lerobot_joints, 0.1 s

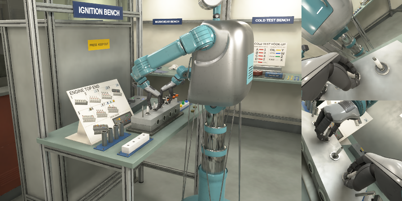R joints 14 32 -49 120 9 -70 36, 364 -109 106, 0 -1 -100, 93 37 0, 23, tips 14 28 124, 24 67 126, 6 66 125. L joints 64 15 -90 68 102 -85 -111, 365 65 106, 0 1 -100, 94 34 1, 23, tips 16 -28 124, 24 -64 125, 7 -67 125. Torso joints 450. Base. Camera -393 1513 572, 46 -85 -25, -88 -47 0
{"right_j1.pos": 13.9, "right_j2.pos": 32.5, "right_j3.pos": -48.9, "right_j4.pos": 120.0, "right_j5.pos": 8.8, "right_j6.pos": -70.4, "right_j7.pos": 36.2, "right_grip.pos": 24, "right_thumb_x.pos": 14.4, "right_thumb_y.pos": 28.4, "right_thumb_z.pos": 124.4, "right_index_x.pos": 23.9, "right_index_y.pos": 66.9, "right_index_z.pos": 125.7, "right_middle_x.pos": 6.0, "right_middle_y.pos": 65.9, "right_middle_z.pos": 125.0, "left_j1.pos": 64.4, "left_j2.pos": 14.6, "left_j3.pos": -89.9, "left_j4.pos": 67.5, "left_j5.pos": 102.5, "left_j6.pos": -85.4, "left_j7.pos": -110.6, "left_grip.pos": 23, "left_thumb_x.pos": 15.5, "left_thumb_y.pos": -27.9, "left_thumb_z.pos": 124.2, "left_index_x.pos": 23.9, "left_index_y.pos": -64.2, "left_index_z.pos": 124.9, "left_middle_x.pos": 6.6, "left_middle_y.pos": -66.6, "left_middle_z.pos": 125.1, "t1.pos": 450.4, "forward.pos": 0.0, "left.pos": 0.0, "turn_left.pos": 0.0}

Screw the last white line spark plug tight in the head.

{"right_j1.pos": 24.5, "right_j2.pos": 41.1, "right_j3.pos": -55.2, "right_j4.pos": 115.1, "right_j5.pos": 35.5, "right_j6.pos": -55.8, "right_j7.pos": 9.7, "right_grip.pos": 24, "right_thumb_x.pos": 14.7, "right_thumb_y.pos": 27.6, "right_thumb_z.pos": 124.4, "right_index_x.pos": 24.0, "right_index_y.pos": 66.1, "right_index_z.pos": 125.7, "right_middle_x.pos": 6.6, "right_middle_y.pos": 65.7, "right_middle_z.pos": 125.6, "left_j1.pos": 61.3, "left_j2.pos": 24.6, "left_j3.pos": -87.0, "left_j4.pos": 79.5, "left_j5.pos": 101.7, "left_j6.pos": -69.7, "left_j7.pos": -87.5, "left_grip.pos": 24, "left_thumb_x.pos": 14.9, "left_thumb_y.pos": -27.9, "left_thumb_z.pos": 124.5, "left_index_x.pos": 23.9, "left_index_y.pos": -64.7, "left_index_z.pos": 124.9, "left_middle_x.pos": 6.6, "left_middle_y.pos": -66.0, "left_middle_z.pos": 125.3, "t1.pos": 450.1, "forward.pos": -0.1, "left.pos": -0.1, "turn_left.pos": 0.0}
